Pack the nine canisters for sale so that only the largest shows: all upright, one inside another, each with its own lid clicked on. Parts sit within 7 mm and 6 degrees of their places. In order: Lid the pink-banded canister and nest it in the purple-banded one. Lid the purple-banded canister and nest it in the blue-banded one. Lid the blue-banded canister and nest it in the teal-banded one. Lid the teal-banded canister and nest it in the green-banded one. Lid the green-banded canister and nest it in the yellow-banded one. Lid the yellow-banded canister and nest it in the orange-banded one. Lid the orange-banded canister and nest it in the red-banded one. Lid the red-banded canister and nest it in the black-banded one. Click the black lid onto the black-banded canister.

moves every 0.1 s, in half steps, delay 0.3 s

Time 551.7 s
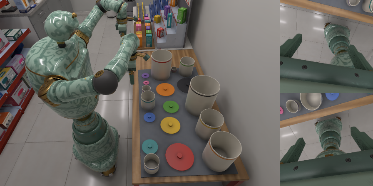C546 R483660437500600500500500400110e463606368 L469648514500600500500500400110e428610573

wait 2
Re500498500 Le500498500
Re500494500 Le500494502
R498502500e500492500 Le500490502
Re500490500 L498502500e499488504
Re500488500 L498502500e499486504
Re500484500 Le499482504
Re500484500 Le499480504
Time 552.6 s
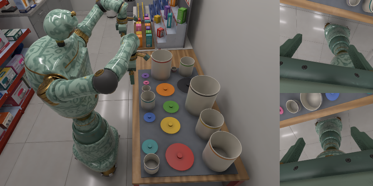C546 R483660437501600500500500400110e463605368 L469648514500600500500500400110e428608573

Re500482500 Le497478503
Re500482502 Le497478503
Re500482502 Le497478503
Re500482502 L498498500e500478502
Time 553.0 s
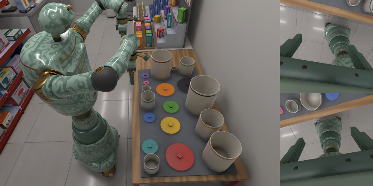C546 R483660437500600500500500400110e463602368 L469649514500600500500500400110e428605574

R498498500e500482502 Le500476502
Re500480502 Le500476502
Re500482502 Le500476502
Re500484502 L500498500e500480502
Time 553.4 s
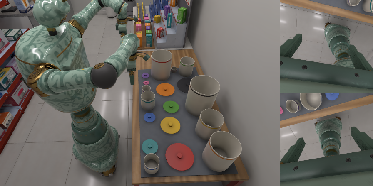C546 R483660437500600500500500400110e463598368 L469649514500600500500500400110e428600574

R500498500e500486502 Le500482500
Re500490502 L498498500e500486500
R498496500 Le500488498
L498496500
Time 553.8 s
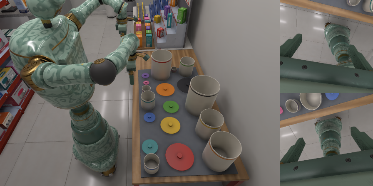C546 R483660437500600500500500400110e463594369 L469649514500600500499500400110e428595575

hold
hold
L500498500
hold
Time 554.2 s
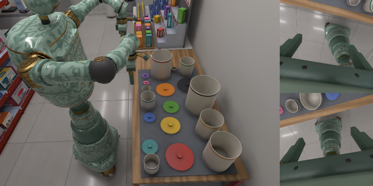C546 R483660437500600500500500400110e463593369 L468649514500600500500500400110e428593575

hold
B500500498
B500501493
B500502485
B500503476
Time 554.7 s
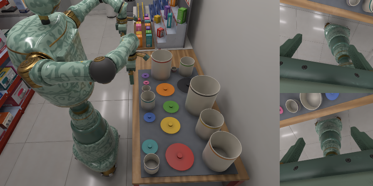C546 R483660437501600500500500400110e463592369 L469648514500600499499499400110e427593575

B500504467
B500505459
B501505451
B501506443
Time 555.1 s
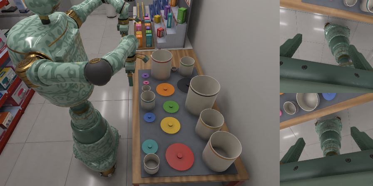C546 R482660433501600500494500400110e460592366 L472648510500600499494499400110e433593573

B501507436
R500500500 B500508431
B501509426
B501509422
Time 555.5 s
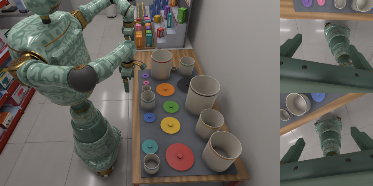C546 R480660420501600500479500402110e448592358 L481648498500600499479499402110e450593567

B501510418
B501510416
B501510414
B501510415
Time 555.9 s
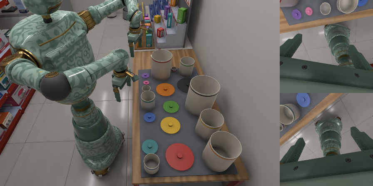C546 R472660403501600500459500409110e428593349 L490648479500600499459499409110e474593553

B501510414
B501509416
B501509418
B501509422
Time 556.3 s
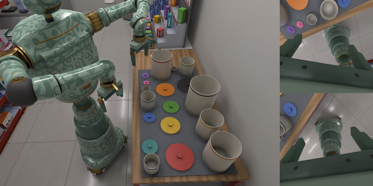C546 R459660386501600500437500422110e403593345 L495648455500600500437499422110e498593531

B501509426
B500508432
B500507438
B501506444
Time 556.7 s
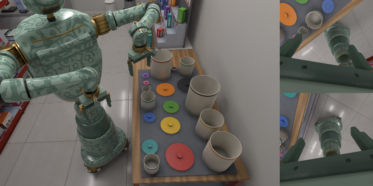C546 R442660373500600500421500439110e379593346 L494648432500600500421500439110e515593505

B501506452
B500505459
B500504468
B500503477
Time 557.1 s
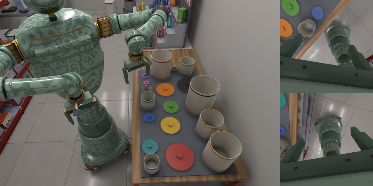C546 R429660367500600500411500453110e360593351 L489648415500600500411500454110e523593482

B500502486
hold
hold
hold
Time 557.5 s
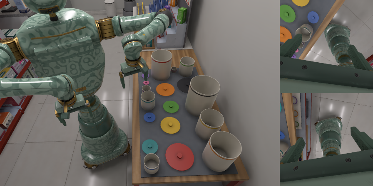C546 R422660364500600500408500461110e351593356 L486648408500600500408500461110e526593470

hold
hold
hold
hold
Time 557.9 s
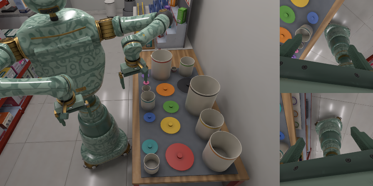C546 R422660364500600500408500462110e350592356 L486648407500600500408499462110e527593469

L498500500
L496500499
L493502496498502501500e499508494
L489502493e503516495
L488504491498504501500e503522488
L486506491497504503500e501520488
L484506490495504503500e501524488
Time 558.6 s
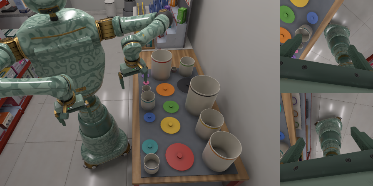C546 R422660364500600500408500462110e351592356 L486648407499600499407499462110e527593468

L480506487495504505500e501530486
L478506487495502505500e501530486
Re500502500 L478508487494502507500e501536488
L479508485492502508500e500540492
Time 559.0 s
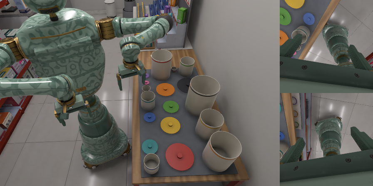C546 R422660364500600500408500462110e351593356 L483650405497600497407496465110e527598466

L477508484491500510500e499544494
L477510484491498510500e498554491
L481510485491498510500e497558495
L483508486491496512500e496560501
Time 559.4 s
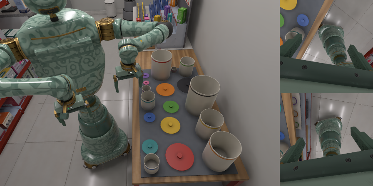C546 R422660364500600499408500462110e351592356 L478651402492599493406490467110e527605463

L487508487491492514500e492562506
L492512490491488514500e491566512
L498512491491486514500e490566518
L506514493491482514500e486568524
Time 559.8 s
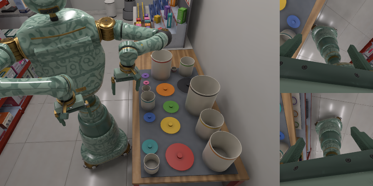C546 R422660364500600499408500462110e351592356 L474653398484598487408480466110e526616462

L513514497492478515500e483568529
L522518503493476513500e481566537
L531520509495472511500e479562544
L540524513495470511500e476560552
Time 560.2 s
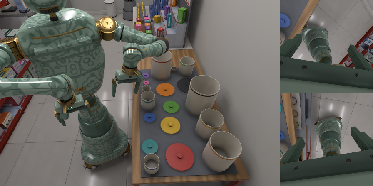C546 R422660364500600500408500462110e351592356 L474656396475594478415468458110e524630465

L550528522498466510500e472556557
L559534530501464506500e471550563
L565534540503462505500e470542567
L570536551505460503500e469534571
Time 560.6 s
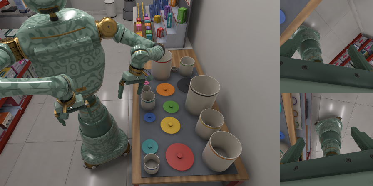C546 R422660364500600500408500462110e351592356 L480660398471591469429458443110e519643474

L574538562508458500500e468526575
L578538572511458496500e466518576
L577534582512458494500e466508576
L576530589514458493500e468500577
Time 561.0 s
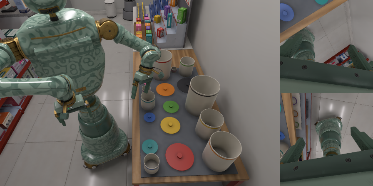C546 R422660364500600500408500462110e351592356 L494667406476590464450456426110e513653489

L574526597516460491500e470492575
L574520604517462488500
L570512607518464486500
L561504607520466486500
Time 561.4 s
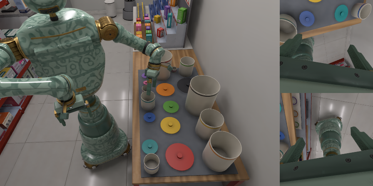C546 R422660364500600500408500462110e351592356 L511675423489593465474464410110e505656505

L557498608520468484500e477466562
L552492602518470484500e479462557
L547486597518472484500e480462551
L542480592518476486500e484462543
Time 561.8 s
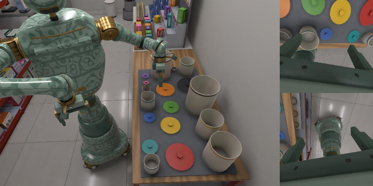C546 R422660364500600500408500462110e351592356 L526678446505597477497477403110e499652520

L536476584518480486500e485464538
L530476575516482485500e486466532
L524476563513484487500e487468528
L520476554513488489500e491472522
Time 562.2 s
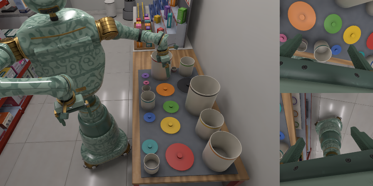C546 R422660364500600500408500462110e351592356 L536675467520598492515489402110e494645531

L516478545511490490500e492476517
L513482534508492494500e495482513
L509486525505494495500e496486509
L505492514
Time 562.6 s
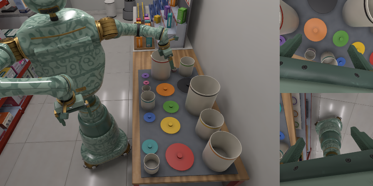C546 R422660364500600500408500462110e351592356 L542670481529596504525497403110e491639538

L503496507502498499500
hold
hold
L490524516500494500460e477538495
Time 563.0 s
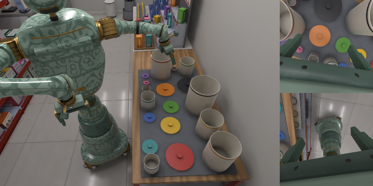C546 R422660364500600500408500462110e351592356 L544667487532594509530499404110e490636540

L480552534500488500460e448566496
L471572547500482500460e425574497
L463580551500480500462
L458586550500478500500
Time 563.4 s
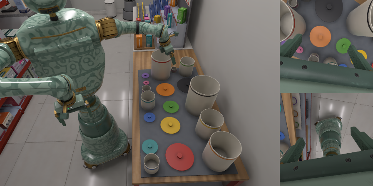C546 R422660364500600500408500462110e351592356 L543668488532594511532500405102e488638540

L454588547500478500500
L451586544500478500500
L447588541500478500500
L444588536502476500500
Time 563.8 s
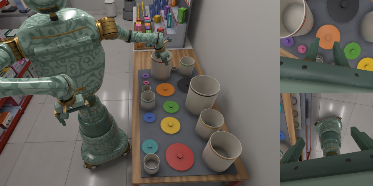C546 R422660364500600499408500462110e351592356 L536685499530594515545500411033e471653539

L442586530502478500500
L439586525500478500500
L436586520500478500500
L435586516500478500500
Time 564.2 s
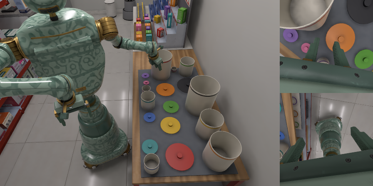C546 R422660364500600500408500462110e351592356 L525704507527594521559501419033e451661535

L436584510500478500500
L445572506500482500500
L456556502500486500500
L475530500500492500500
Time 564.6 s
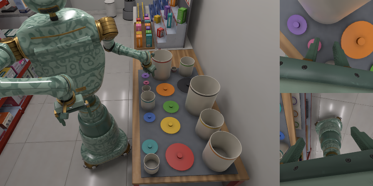C546 R422660364500600499408500462110e351592356 L512722512523594525571501429033e436664530

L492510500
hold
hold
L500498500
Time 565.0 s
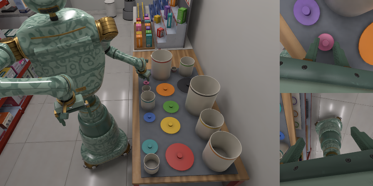C546 R422660364500600500408500462110e351592356 L503734513521594528578502437033e428666526

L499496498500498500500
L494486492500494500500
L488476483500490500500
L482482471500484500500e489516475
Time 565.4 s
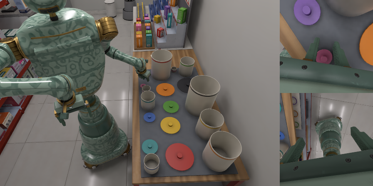C546 R422660364500600499408500462110e351592356 L503734513521594528578502437033e428665526

L476498464500480502500e495516476
L477512466500482502500e502512484
L481516475500486500500e499510485
L489512485500490500500e498508489
